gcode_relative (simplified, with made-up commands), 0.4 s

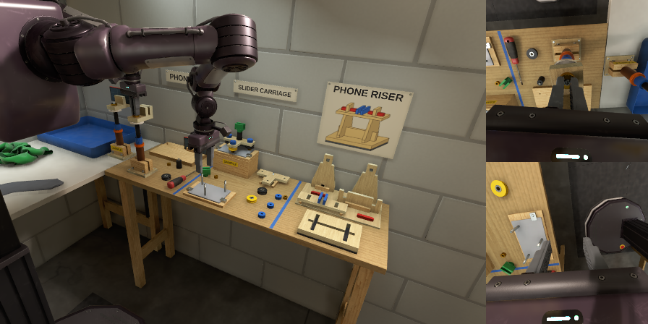R 402 -300 211, 0 0 -100, -100 5 0, 50. L 543 138 286, -1 0 -100, 14 99 0, 9. Base. Camera -313 -772 649, 81 38 -44, 44 -90 5

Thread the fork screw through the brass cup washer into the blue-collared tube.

T2 G91 G1 X-0.1 Y0.0 Z0.0 A0.2 B-0.2 C-51.2 S0.4
